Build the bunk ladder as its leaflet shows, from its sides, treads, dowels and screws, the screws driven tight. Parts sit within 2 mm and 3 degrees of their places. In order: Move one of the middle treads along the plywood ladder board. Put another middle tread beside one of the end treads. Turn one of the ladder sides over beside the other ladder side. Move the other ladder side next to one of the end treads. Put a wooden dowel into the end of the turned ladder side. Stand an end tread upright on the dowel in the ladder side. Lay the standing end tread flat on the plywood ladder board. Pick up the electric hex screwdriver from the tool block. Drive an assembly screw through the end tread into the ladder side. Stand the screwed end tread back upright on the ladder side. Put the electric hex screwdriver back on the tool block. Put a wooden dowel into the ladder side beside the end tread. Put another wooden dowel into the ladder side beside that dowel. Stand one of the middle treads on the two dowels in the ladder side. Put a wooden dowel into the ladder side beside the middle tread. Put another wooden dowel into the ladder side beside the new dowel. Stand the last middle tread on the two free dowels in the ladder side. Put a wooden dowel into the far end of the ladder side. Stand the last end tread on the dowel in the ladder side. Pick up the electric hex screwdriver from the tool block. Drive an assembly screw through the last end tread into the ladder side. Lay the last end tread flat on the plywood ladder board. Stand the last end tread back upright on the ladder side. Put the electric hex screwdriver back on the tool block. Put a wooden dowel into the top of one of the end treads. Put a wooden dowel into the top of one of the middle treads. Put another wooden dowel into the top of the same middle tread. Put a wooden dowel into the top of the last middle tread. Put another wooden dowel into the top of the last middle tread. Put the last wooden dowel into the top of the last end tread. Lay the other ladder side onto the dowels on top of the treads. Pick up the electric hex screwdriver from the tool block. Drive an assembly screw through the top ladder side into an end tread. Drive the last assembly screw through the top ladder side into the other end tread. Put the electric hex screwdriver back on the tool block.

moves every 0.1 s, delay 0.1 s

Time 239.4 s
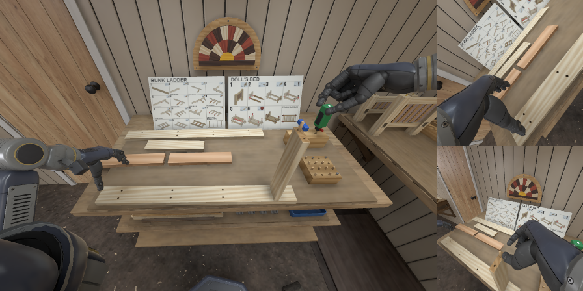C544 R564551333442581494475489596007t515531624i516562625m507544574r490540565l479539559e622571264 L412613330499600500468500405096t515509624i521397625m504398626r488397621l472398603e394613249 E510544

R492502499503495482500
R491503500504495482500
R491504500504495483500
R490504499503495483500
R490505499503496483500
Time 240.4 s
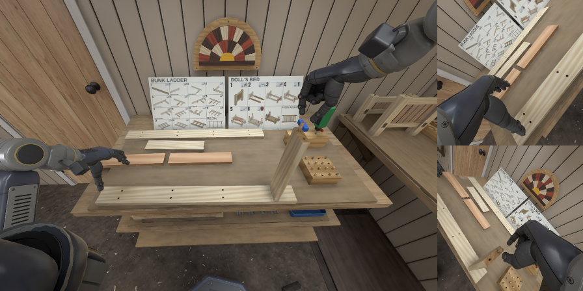C544 R556557334498600500456499590009t515530625i516563626m507544574r490540566l479539560e617552272 L412614330500600500468500405096t515509624i521397625m504398626r488397621l472398603e395613249 E510544

hold
hold
hold
hold
R499506498
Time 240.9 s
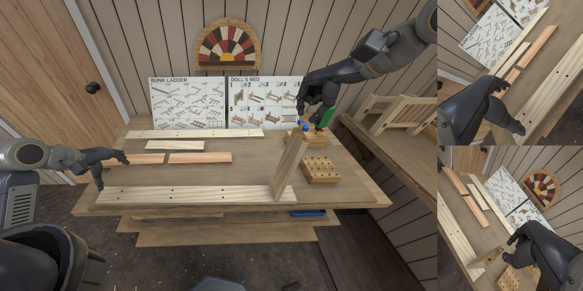C544 R556557334499600500455500589009t515530625i516563626m507544574r490540566l479539560e617552272 L412614330500600500468500405096t515509624i521397625m504398626r488397621l472398603e394613249 E510544

R499513498500500499500
R500514499
R500511499
R500506498
hold
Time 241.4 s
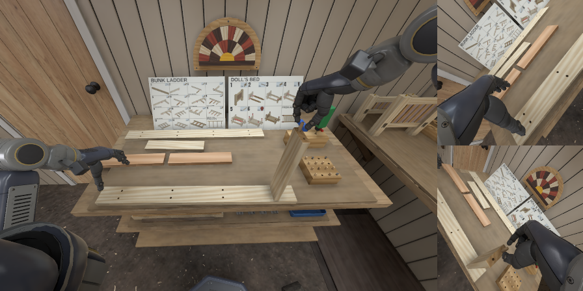C544 R555563333500600500455500589009t515530625i516563626m507544574r490540566l479539560e618556271 L412614330499600500468500405096t515509624i521397625m504398626r488397621l472398603e394613249 E510544

hold
hold
Rt500506500i500494500
hold
Rt500506500i501493500
Rt500506500i501493500
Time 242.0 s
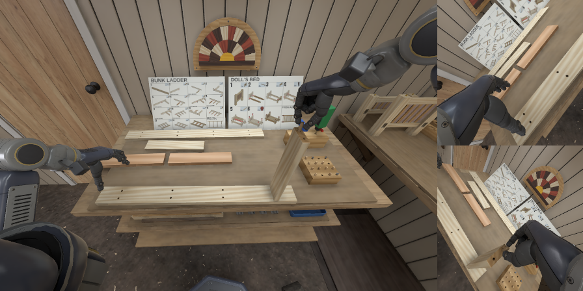C544 R555563333500600500455500589000t515535625i516558626m507544574r490540566l479539560e618556271 L412614330500600500468500405096t515509624i521397625m504398626r488397621l472398603e394613249 E510544

Rt500505500i501493500
Rt500502499i501496499
Rt500506497i501492497m500500498r500500499l500500499
Rt500508496i501491496m500500497r500500497l501500497
Rt501510497i501490497
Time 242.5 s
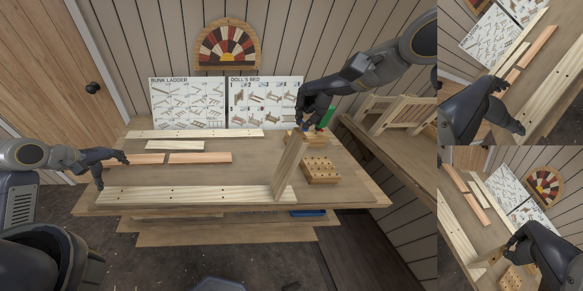C544 R555563333500600500455500589000t515537624i516555626m507544573r490540565l479539559e618556271 L412614330500600500468500405096t515509624i521397625m504398626r488397621l472398603e394613249 E510544

Rm500500497r500500497
Rt501509498m500500497r500500497l500500498
Rm500500497l500500498
Rm500500497r500500497l500500498
Rm500500497l500501498
R501498499
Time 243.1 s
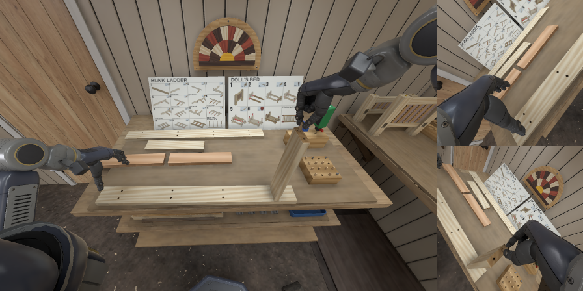C544 R555563333500600500455500589000t515537625i516555626m507544568r491540560l479539555e618556271 L412614330500600500468500405096t515509624i521397625m504398626r488397621l472398603e394613249 E510544

R501496499m500500497r499501498l500501498
R500491499
R500486498
R500481498r500502499l500501499
R500477499e492492509
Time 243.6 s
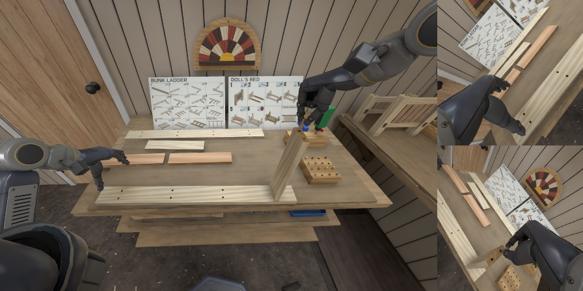C544 R556558333500600500455500589000t515537625i516555626m507544565r490541558l478541553e617553272 L412614330499600500468500405096t515509624i521397625m504398626r488397621l472398603e394613249 E510544

R498480500501500500500e491495511
R493486501502500501500
R486499502503500502500
R477516504505500503500
R472529504505501504500
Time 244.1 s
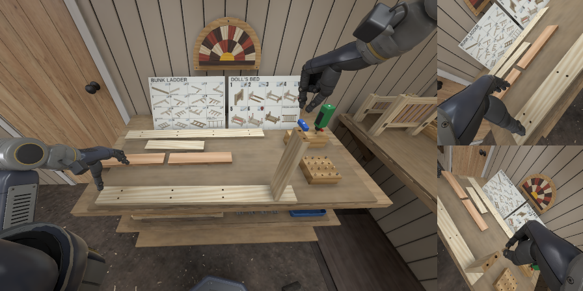C544 R551553335498600503455496589000t515537625i516555626m507544565r490542557l478542552e614553277 L412613330499600500468500405096t515509624i521397625m504398626r488397621l472398603e394613249 E510544

R470536503505501504500
R470540501504500504500
R472541498503500503500e499524504
R474542496503501502500e498522502
R475543495502502502500e496524504
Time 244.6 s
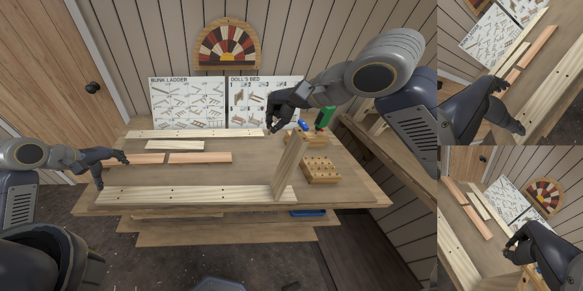C544 R535573336492599511457487589000t515537625i516555626m507544565r490542557l478542552e612566280 L412613330500600500468500405096t515509624i521397625m504398626r488397621l472398603e394613249 E510544

R475544495501502502500e494522505
R476545495501502501500
R477544495501503500500
R478545495500504499500
R478545495499505499500
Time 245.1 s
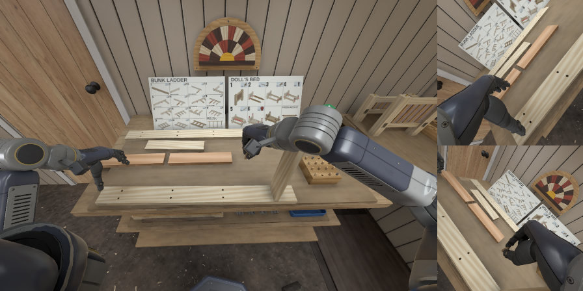C544 R521598334491599513461485591000t515537625i516555626m507544565r490542557l478542552e607579284 L412613330499600500468500405096t515509624i521397625m504398626r488397621l472398603e394613249 E510544

R478545495498506498500e481517513
R478545496496507498500e477514515
R478545498494508497500e473516516
R481541499493509497500e472514515
R485535500494508497500
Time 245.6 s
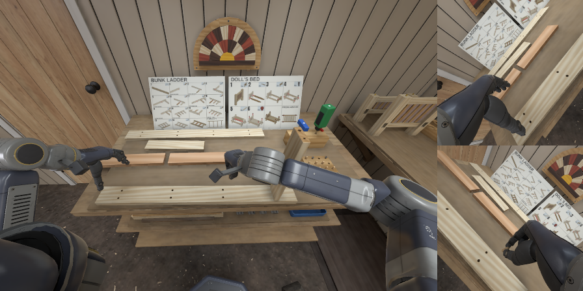C544 R509623333497600506473494596000t515537625i516555626m507544565r490542557l478542552e594587291 L412613330500600500468500405096t515509624i521397625m504398626r488397621l472398603e394613249 E510544

R491526500496505498500
R496516500498502499500
R500507499499501500500
hold
hold
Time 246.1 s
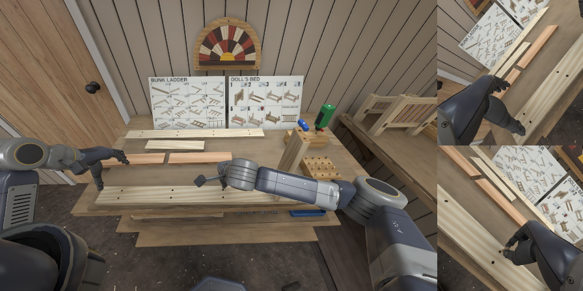C544 R506633333500600500479500598000t515537625i516555626m507544565r490542557l478542552e589591293 L413613330500600500468500405096t515509624i521397625m504398626r488397621l472398603e394613249 E510544

hold
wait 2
R501504499503500500500
R501507499504500500500
R501507498503500500500
R501505499
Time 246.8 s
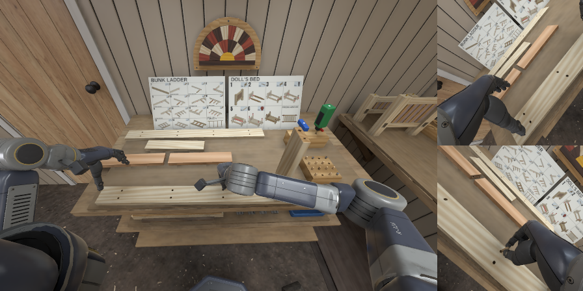C544 R506636333500600504479496598000t515537625i516555626m507544565r490542557l478542552e590592292 L413613330500600500468500405096t515509624i521397625m504398626r488397621l472398603e394613249 E510544

R500504499
R500504499
hold
R501500499
hold
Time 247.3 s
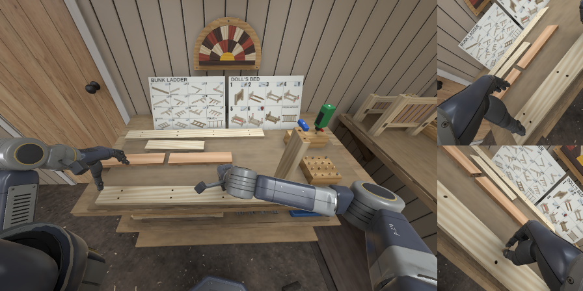C544 R506637333500600504479496598000t515537625i516555626m507544565r490542557l478542552e589593292 L413613330500600500468500405096t515509624i521397625m504398626r488397621l472398603e394613249 E510544

hold
Rt501506498i501493497
Rt500502499i500497499
Rt500499500i500501500
Rt500498500i500502500
Rt500497500i499503500
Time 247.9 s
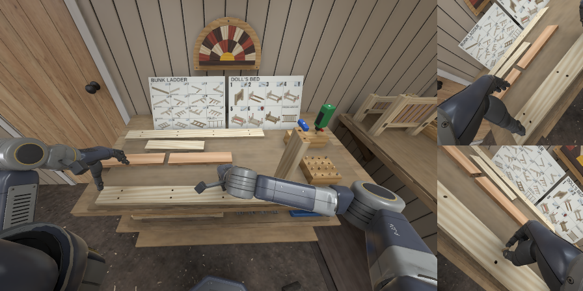C544 R506637333500600504479496598000t515535625i516557626m507544565r490542557l478542552e590593292 L413613330500600500468500405096t515509624i521397625m504398626r488397621l472398603e394613249 E510544

Rt500496500i499504500
Rt500494500i499508500m500499504r500499504l500499501
Rt500496500i499506499m500499505l501497503
Rm500500504l500499503
Ri500501500m500500502r500500502l501498503
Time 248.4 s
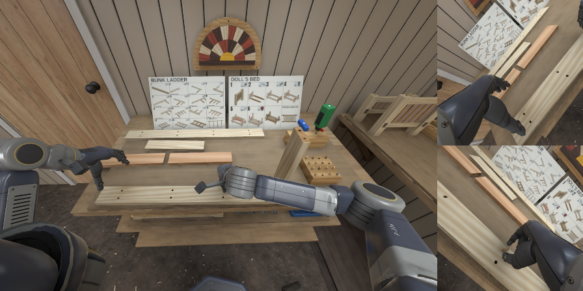C544 R506637333500600504479496598009t515530625i515564625m507543569r490541561l479539554e590593292 L413613330500600500468500405096t515509624i521397625m504398626r488397621l472398603e394613249 E510544

Rt500501500m500500502r500500502l501499503
Rl501499503
Rm500500502r500500502
Rm499500502r500500502
R501499499m499500502r500500502l500500501
R501496499m500500502l500500501
R501493499m500500502r500499501
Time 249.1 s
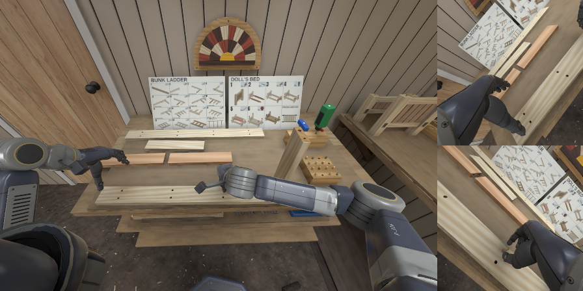C544 R506637333500600504479496598008t515531625i515564626m506543573r490541565l479538558e590593292 L413613330500600500468500405096t515509624i521397625m504398626r488397621l472398603e394613249 E510544

R501492499498500500500m500501502r500499501l500501501e500493503
R500492500496500500500e499492504
R499495503e498494504
R499498506499500500500
R499499508
